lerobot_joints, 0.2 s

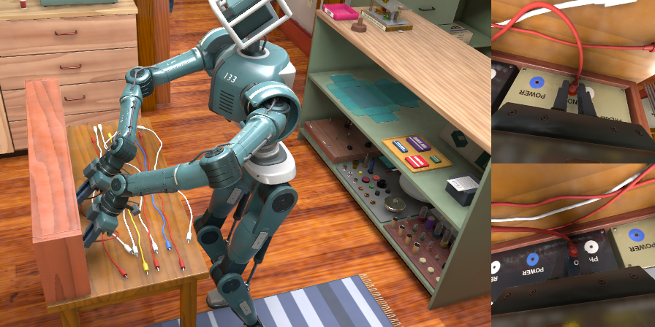R joints 78 -4 -102 67 36 -67 89, 600 84 931, 70 1 -71, -1 100 1, 17. L joints 96 47 -122 92 -123 42 -113, 599 274 927, 57 0 -82, 0 100 0, 17. Torso joints 451. Base. Camera 616 1393 1979, -32 -75 -58, -94 34 7
{"right_j1.pos": 77.9, "right_j2.pos": -3.6, "right_j3.pos": -101.8, "right_j4.pos": 67.2, "right_j5.pos": 36.3, "right_j6.pos": -66.9, "right_j7.pos": 88.7, "right_grip.pos": 16, "left_j1.pos": 95.5, "left_j2.pos": 46.7, "left_j3.pos": -121.8, "left_j4.pos": 92.2, "left_j5.pos": -122.9, "left_j6.pos": 41.7, "left_j7.pos": -113.4, "left_grip.pos": 16, "t1.pos": 450.8, "forward.pos": 0.0, "left.pos": 0.0, "turn_left.pos": 0.0}

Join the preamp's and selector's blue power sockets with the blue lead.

{"right_j1.pos": 78.0, "right_j2.pos": -3.5, "right_j3.pos": -101.8, "right_j4.pos": 67.7, "right_j5.pos": 36.2, "right_j6.pos": -67.2, "right_j7.pos": 88.9, "right_grip.pos": 24, "left_j1.pos": 95.7, "left_j2.pos": 47.1, "left_j3.pos": -121.7, "left_j4.pos": 92.6, "left_j5.pos": -123.2, "left_j6.pos": 41.8, "left_j7.pos": -113.3, "left_grip.pos": 16, "t1.pos": 450.9, "forward.pos": -0.6, "left.pos": 0.1, "turn_left.pos": 0.0}
